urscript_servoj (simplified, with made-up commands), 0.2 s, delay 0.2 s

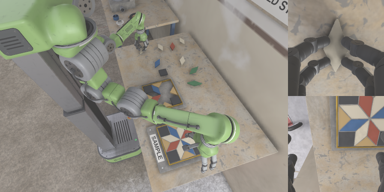R joints 45 -6 83 35 121 147 -14, 401 -516 192, 0 0 -100, 0 100 0, 126, tips 18 -74 147, 18 74 147, -18 74 147, -18 -74 147. L joints 30 -19 51 69 135 127 -112, 403 384 26, 0 0 -100, 80 -60 0, 15, tips 18 14 145, 18 -16 146, -18 -16 146, -18 16 146. Torso joints 796. Base. Camera 176 -620 867, 11 54 -83, 96 -29 -6
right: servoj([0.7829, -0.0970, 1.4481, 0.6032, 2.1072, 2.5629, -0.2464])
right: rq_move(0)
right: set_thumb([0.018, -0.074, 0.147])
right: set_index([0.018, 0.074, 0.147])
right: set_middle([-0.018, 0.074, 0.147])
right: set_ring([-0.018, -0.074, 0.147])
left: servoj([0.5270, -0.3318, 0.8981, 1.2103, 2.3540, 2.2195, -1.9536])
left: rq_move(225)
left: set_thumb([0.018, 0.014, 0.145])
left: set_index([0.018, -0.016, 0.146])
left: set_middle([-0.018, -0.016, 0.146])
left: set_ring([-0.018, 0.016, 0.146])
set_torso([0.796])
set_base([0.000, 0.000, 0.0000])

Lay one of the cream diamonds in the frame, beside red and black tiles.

right: servoj([0.7843, -0.0972, 1.4486, 0.6031, 2.1077, 2.5631, -0.2477])
left: servoj([0.4819, -0.3640, 0.9851, 1.2214, 2.2784, 2.3347, -1.9749])
left: rq_move(255)
left: set_thumb([0.018, 0.009, 0.144])
left: set_index([0.018, -0.006, 0.143])
left: set_middle([-0.018, -0.005, 0.142])
left: set_ring([-0.018, 0.005, 0.143])
set_base([0.000, 0.000, 0.0001])
